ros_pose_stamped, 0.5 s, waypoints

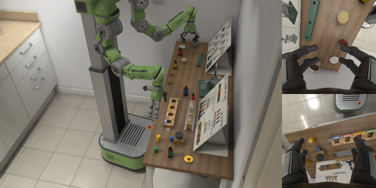R 414 -318 172, 0 0 -100, 0 100 0, 126, tips 18 -74 147, 18 74 147, -18 74 147, -18 -74 147. L 360 506 135, 1 -1 -100, -91 -42 0, 53, tips 18 35 135, 18 -35 135, -18 -35 134, -18 35 135. Base. Camera 875 -1453 1350, -34 67 -66, 91 40 -6
right_pose: {position: {x: 0.4140, y: -0.3184, z: 0.1719}, orientation: {x: 0.000, y: -1.000, z: -0.001, w: 0.001}}
right_gripper: {position: 0.1261}
right_thumb: {thumb_x: 0.0184, thumb_y: -0.0738, thumb_z: 0.1467}
right_index: {index_x: 0.0184, index_y: 0.0737, index_z: 0.1467}
right_middle: {middle_x: -0.0184, middle_y: 0.0737, middle_z: 0.1467}
right_ring: {ring_x: -0.0184, ring_y: -0.0737, ring_z: 0.1467}
left_pose: {position: {x: 0.3597, y: 0.5060, z: 0.1349}, orientation: {x: 0.844, y: -0.537, z: 0.004, w: 0.001}}
left_gripper: {position: 0.0534}
left_thumb: {thumb_x: 0.0185, thumb_y: 0.0348, thumb_z: 0.1348}
left_index: {index_x: 0.0184, index_y: -0.0347, index_z: 0.1348}
left_middle: {middle_x: -0.0184, middle_y: -0.0351, middle_z: 0.1345}
left_ring: {ring_x: -0.0184, ring_y: 0.0348, ring_z: 0.1347}
base: {forward: 0.0000, left: 0.0000, turn_left: 0.000}

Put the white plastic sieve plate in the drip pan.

right_pose: {position: {x: 0.4137, y: -0.3182, z: 0.1722}, orientation: {x: 0.000, y: -1.000, z: -0.001, w: 0.001}}
left_pose: {position: {x: 0.2772, y: 0.6017, z: 0.0795}, orientation: {x: 0.900, y: -0.435, z: 0.002, w: 0.001}}
left_gripper: {position: 0.0539}
left_thumb: {thumb_x: 0.0185, thumb_y: 0.0349, thumb_z: 0.1347}
left_index: {index_x: 0.0184, index_y: -0.0349, index_z: 0.1349}
left_middle: {middle_x: -0.0184, middle_y: -0.0353, middle_z: 0.1344}
left_ring: {ring_x: -0.0184, ring_y: 0.0352, ring_z: 0.1348}
base: {forward: 0.0001, left: -0.0001, turn_left: 0.000}
